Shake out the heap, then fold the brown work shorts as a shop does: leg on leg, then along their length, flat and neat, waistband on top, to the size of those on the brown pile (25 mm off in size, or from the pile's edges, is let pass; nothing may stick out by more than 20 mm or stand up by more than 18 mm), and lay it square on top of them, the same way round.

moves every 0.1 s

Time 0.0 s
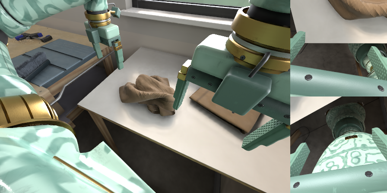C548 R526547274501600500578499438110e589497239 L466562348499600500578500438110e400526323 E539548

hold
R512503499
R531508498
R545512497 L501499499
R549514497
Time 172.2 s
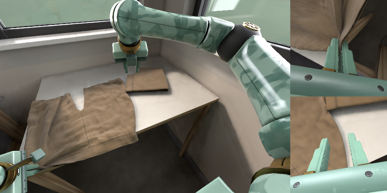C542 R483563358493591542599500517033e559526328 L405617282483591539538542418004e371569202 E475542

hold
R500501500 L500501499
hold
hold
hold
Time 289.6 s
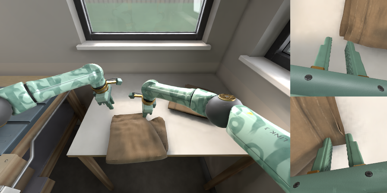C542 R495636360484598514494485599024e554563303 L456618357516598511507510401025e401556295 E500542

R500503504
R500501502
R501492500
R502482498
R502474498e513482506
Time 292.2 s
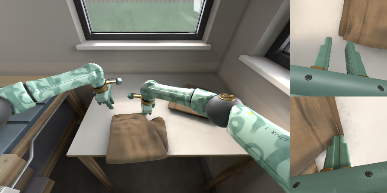C542 R494636361484597518491481598000e554563302 L456618357516598511507510401025e400555295 E500542

R500505500500499500500
R500506499
hold
R500506500
hold
hold
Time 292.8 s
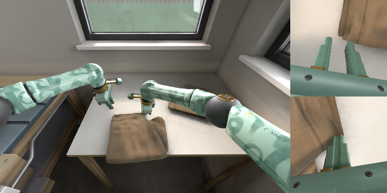C542 R494636361484597518490481598000e553564303 L456618357516598511507510401025e400556295 E500542

hold
R501504499
R501494498
R502483496e511487504
R503474495e514481505
R504471494
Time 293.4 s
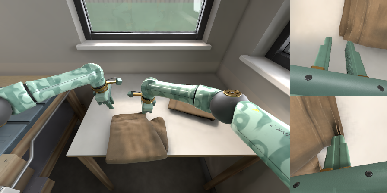C542 R495631359484597518490481598000e557559303 L456618357516598511507510401025e401555294 E500542

R502471494
R502473496
R501482497
hold
hold
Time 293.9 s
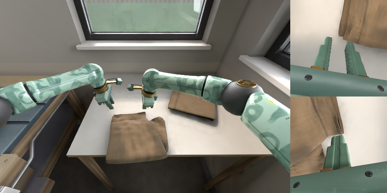C542 R496620358484597517490481598000e562553305 L456618357516598511507510401025e400556295 E500542

hold
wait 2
B497501498
B487504490
B473509480
B460513471
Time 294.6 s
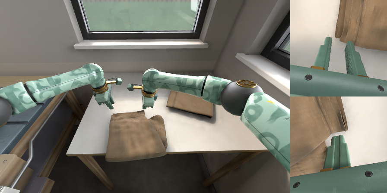C542 R496621357484597517490482598000e561553303 L456618356516598511507510401025e400555293 E500542

B451517464
R500498497 B446519460
B445519460
B449517463
B457514468
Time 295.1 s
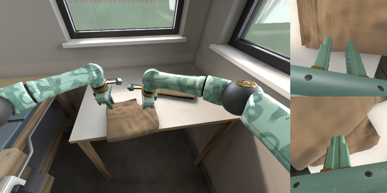C542 R496620358484597517490481598000e562553305 L456618357516598511507510401025e401556295 E500542

B469510476
B482506487
hold
hold
hold
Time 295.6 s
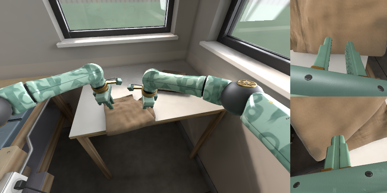C542 R496620358484597517490481598000e562553305 L456618357516598511507510401025e401556294 E500542

hold
hold
hold
hold
R503499490506500496512 L503501485506498500505
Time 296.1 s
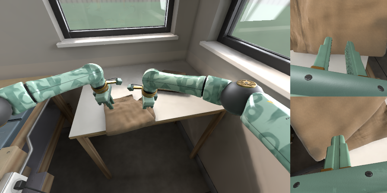C542 R496620358484597517490481598000e562553305 L456618357516598511507510401025e400556295 E500542

R505498480512500493521 L506503469513496500510
R506498473515500492500 L508503459516495500500
R506498473515500492510 L509502460516496500505
R507499475514500492500 L509502462515496500500
R507498476514500492509 L509502463515496500505
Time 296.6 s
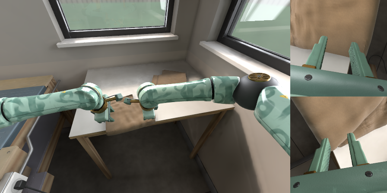C542 R499620346497591541486459590031e568548305 L460619339514592537515536408040e388558285 E500542

R506498475514500491500 L509502462515496500500
R506497474514500491510 L508501461516495500506
R506497474514500492500 L508501462516495500500
R506498476514501493504 L508502466516496500504
R504505485514501497500e483501501 L505506479515498501500
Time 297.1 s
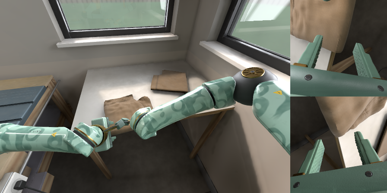C542 R503619333509577563478440577054e563545306 L464620320510577563521560423055e386568279 E500542

R501512495514501501505e487511500 L502511493514499503504
R500515500514500503500 L500514500514499504500
R500515500514500504504 L500515501515500504505
R500515499515500504500 L500515500515500505500
R500514499515500504504e497531494 L500514499514500505504e510516496
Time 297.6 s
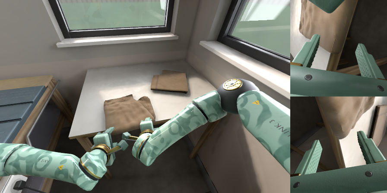C542 R503626332506558581482421558063e557553305 L464627318504559581518579442064e390580276 E500542

R500514499515500504500e503538491 L501514499514500504500
R502515499515500504505e506541488 L501514500515500504504
R501515498515500504500e506541486 L500514499515500505500
R501514498514500504504e505538485 L500514499514500505505
R501514498514500504500e502534485 L500514498514500504500
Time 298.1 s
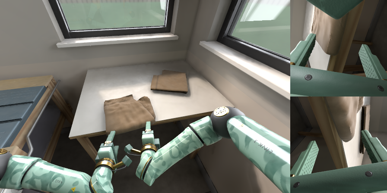C542 R503634331503536593489407536076e559574299 L464635318500536593510593464077e396588274 E500542

R501513498514499504500e500529485 L501513499514501504500
R500508498509499503500e500519489 L500508499509501503500
L500502499
hold
hold
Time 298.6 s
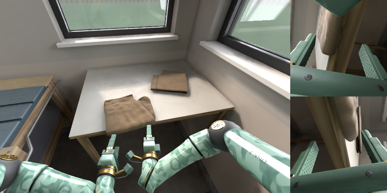C542 R503637331501523597493403523076e559582294 L465638317500523597507597477077e399593272 E500542

L500500500
hold
R501500500 L500500500
hold
L500500500
L500500500
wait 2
R498497505500500500495 L498498506500500500495
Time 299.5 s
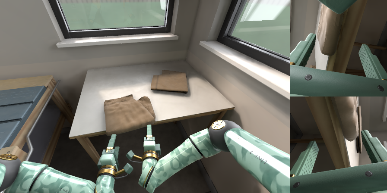C542 R503637331501523597493403523076e560582294 L465639317500523597507597477077e399593272 E500542

R496494511501500500490 L497496513500500500490
R496492513 L496496516
R496492512 L496496516
R497495511 L496497514
R497497511 L497498512
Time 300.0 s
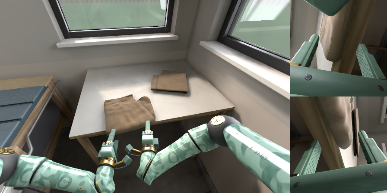C542 R501634337501522597493403523066e558579296 L463637325500523597507597477067e398589275 E500542

R498499511 L498500511
R498500511 L498499511
R499500511 L498499511e502495507
R498500510e500500500 L498499511500499500500e502494507
R498500510 L498500511
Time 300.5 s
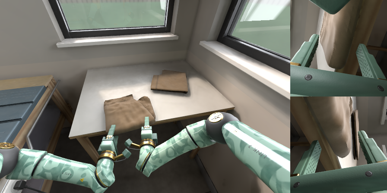C542 R500634343501522597493403522066e556577297 L462637331499523597507597477067e398586278 E500542

R499499510 L498500510
R499499506
L500499502
hold
hold
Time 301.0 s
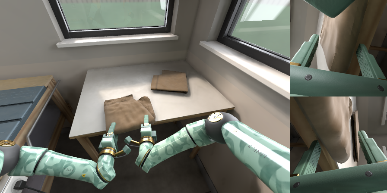C542 R500634346501523597493403523066e556576297 L461637334499523597507597477067e399585279 E500542

R500497500500500500496 L500497499500500500496
R500496500500501499492 L500495499500500500492
R501495499 L500494499
R500495499499500500496 L500494499500501500496
R500494499 L500493499
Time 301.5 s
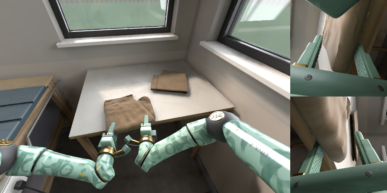C542 R500632346502523597493403523054e556576298 L461634333500523597507597477055e397584279 E500542

R501494499500500500496 L500493499500500499496
R501495499 L500494499
R500495500500500500495 L500494499500500500495
R500497501
R500499502500500500495 L500499500500500500495
